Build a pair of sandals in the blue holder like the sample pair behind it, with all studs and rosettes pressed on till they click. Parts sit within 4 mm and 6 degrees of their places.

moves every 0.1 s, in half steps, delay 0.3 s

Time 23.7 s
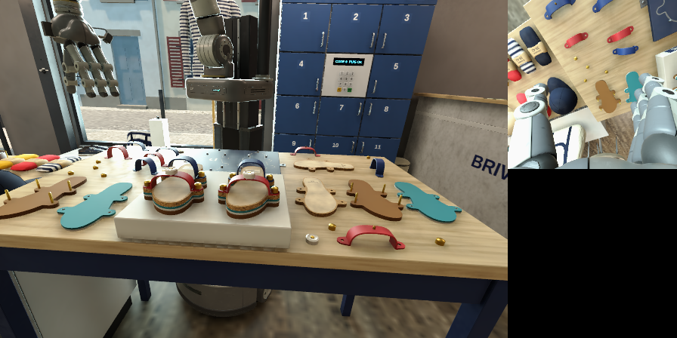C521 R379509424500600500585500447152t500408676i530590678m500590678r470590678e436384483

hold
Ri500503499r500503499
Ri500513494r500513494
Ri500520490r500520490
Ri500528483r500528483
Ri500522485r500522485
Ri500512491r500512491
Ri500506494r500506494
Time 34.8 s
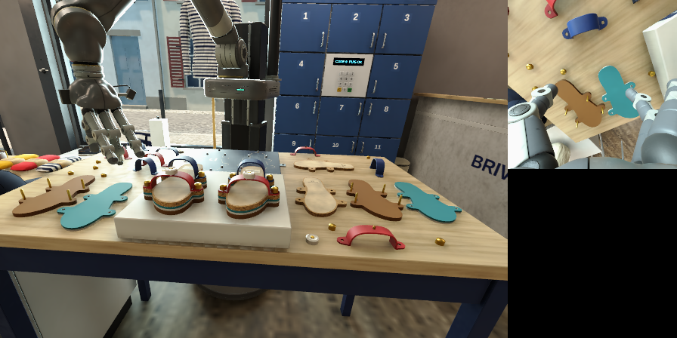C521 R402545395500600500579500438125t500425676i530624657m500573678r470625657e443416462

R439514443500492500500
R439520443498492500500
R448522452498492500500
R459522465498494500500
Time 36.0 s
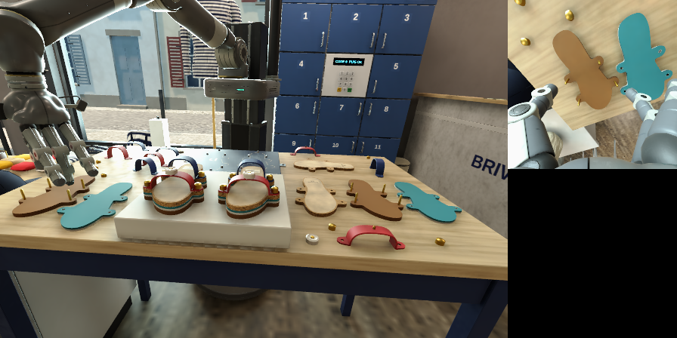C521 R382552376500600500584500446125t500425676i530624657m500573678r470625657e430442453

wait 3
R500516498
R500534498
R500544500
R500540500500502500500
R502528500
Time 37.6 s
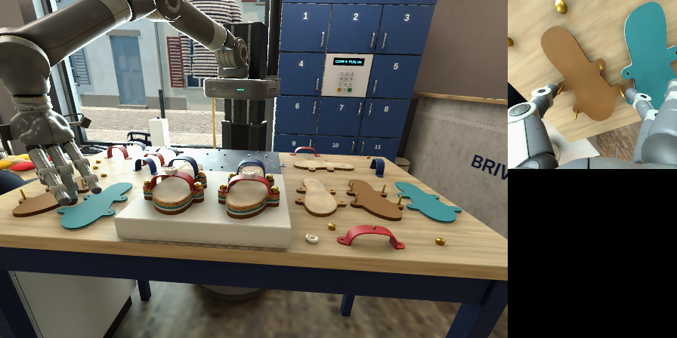C521 R383563376500600500584500446118t500428676i530624657m500569678r470625657e429448451

Rt500503501i500493506m500497501r500495504
Ri500492506r500493506
Ri500492506r500493505
Rt500503500i500493505r500492506
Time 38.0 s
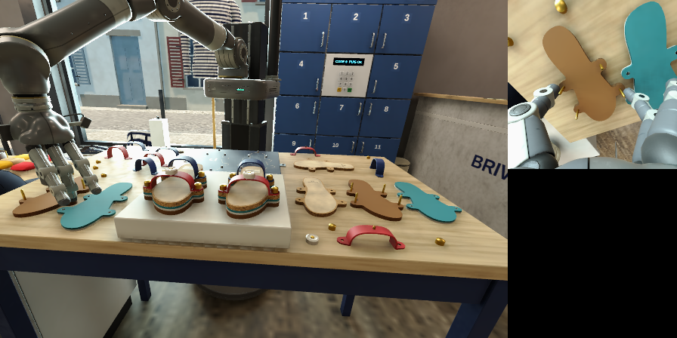C521 R383563376500600500584500446115t500429676i530620661m500568679r470621660e429448451

R500498500r500494504
R500492500m500497500
R500482500
R506466506t500502500i500499501m500496500r500499501
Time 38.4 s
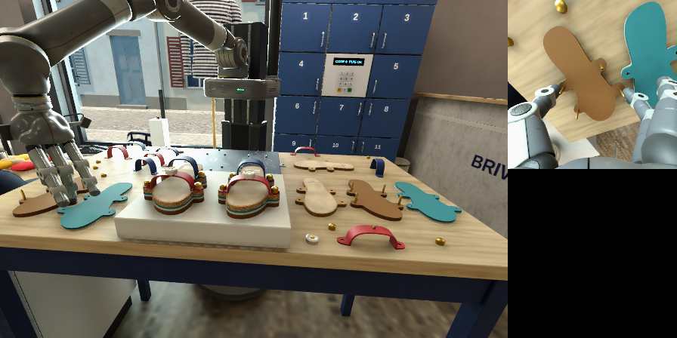C521 R383562376500600500584500446112t500431676i530612667m500567679r470613666e429448451

R513452511t500503500
R530450524
R545456539m500496500
R562464553500502500500
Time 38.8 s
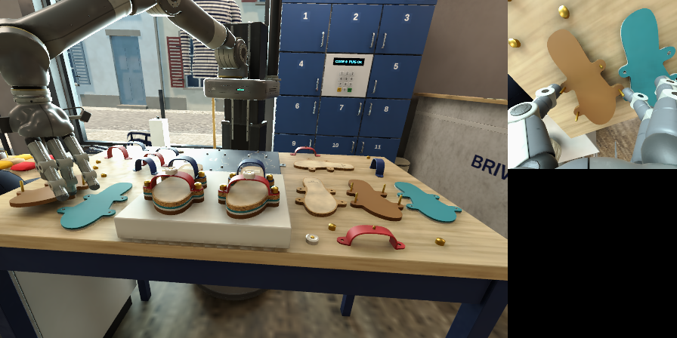C521 R385554378500600500584500446110t500432676i530611668m500565679r470611668e430442452

R575472562t500503500e549412530
R579480566502502500500m500496500
R582486568
R582488568502502498500
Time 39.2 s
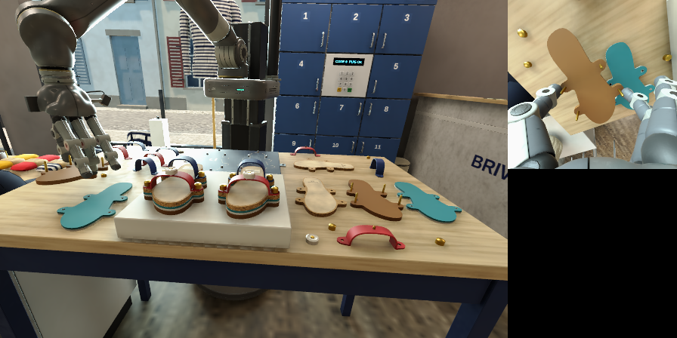C521 R397548388500600499584500445109t500433676i530611668m500565678r470611668e439422459

R583488566502502498500
R585490561t500503500m500496500
R587492557502502500500
R589490555t500504500
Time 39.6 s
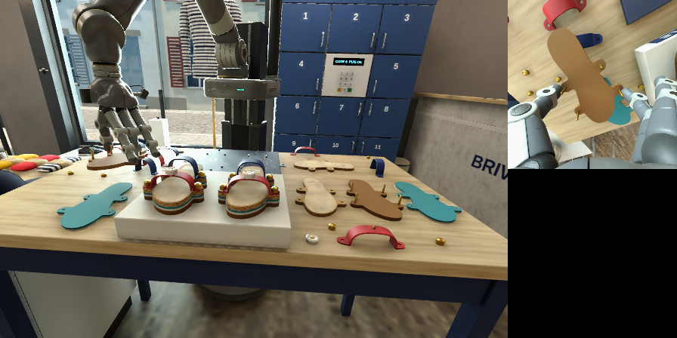C521 R415545403500600499583500444107t500433676i530611668m500564678r470611668e448408467

R589488553m500496500
R590490551502502498500
R594490549m500495500
R596490545502502500500
